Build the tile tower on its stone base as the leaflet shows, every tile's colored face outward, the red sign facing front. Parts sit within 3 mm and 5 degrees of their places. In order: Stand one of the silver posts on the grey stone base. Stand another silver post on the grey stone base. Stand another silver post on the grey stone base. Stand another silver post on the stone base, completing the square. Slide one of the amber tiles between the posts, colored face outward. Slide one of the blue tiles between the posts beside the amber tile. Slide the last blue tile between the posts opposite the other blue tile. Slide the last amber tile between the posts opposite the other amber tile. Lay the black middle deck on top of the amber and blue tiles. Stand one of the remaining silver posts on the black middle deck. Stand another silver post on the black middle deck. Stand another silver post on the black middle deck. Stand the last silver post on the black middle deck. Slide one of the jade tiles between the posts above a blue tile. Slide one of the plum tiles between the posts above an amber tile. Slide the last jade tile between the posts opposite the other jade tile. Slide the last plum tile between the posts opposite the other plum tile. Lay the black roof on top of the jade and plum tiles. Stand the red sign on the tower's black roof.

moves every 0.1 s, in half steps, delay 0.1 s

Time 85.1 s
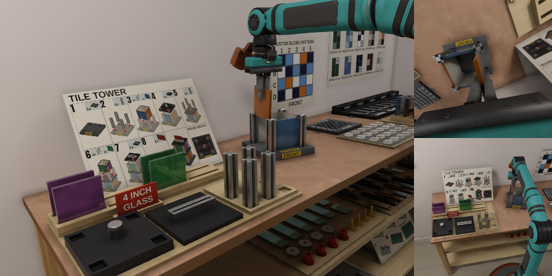C516 R546547519497600506406500465008

R498528508489500495500
R498528508489500495500
R499534506
R501546502
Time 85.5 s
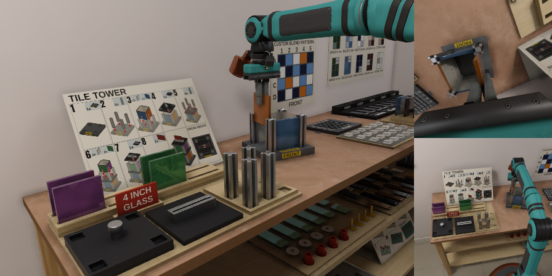C516 R546553521500600500406500465008

R502562499
R502574499
R501572497
R501560497
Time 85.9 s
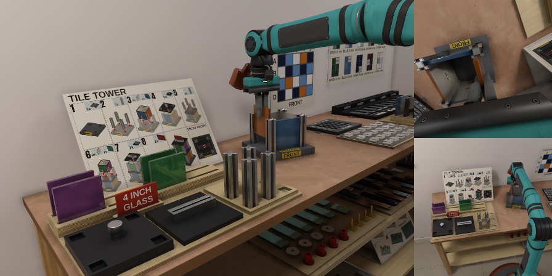C516 R546566521500600500406500465008

R501540497
R502526499
R502514499
hold
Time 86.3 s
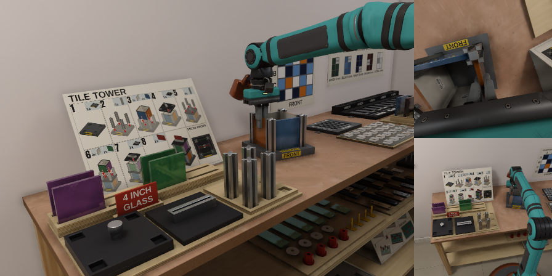C516 R546572520500600500406500465008

hold
R502502499500500500532
hold
hold
hold
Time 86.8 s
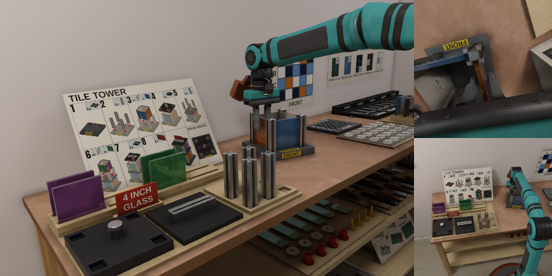C516 R546573521500600500406500465040

hold
R502488499
R502474499
R502450499
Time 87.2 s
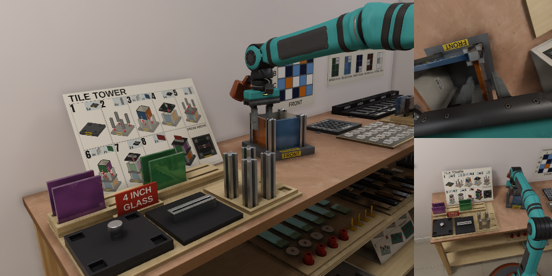C516 R546572521500600500406500465040

R501430497
R496420491500502500500
R489418481
R480428463500504500500
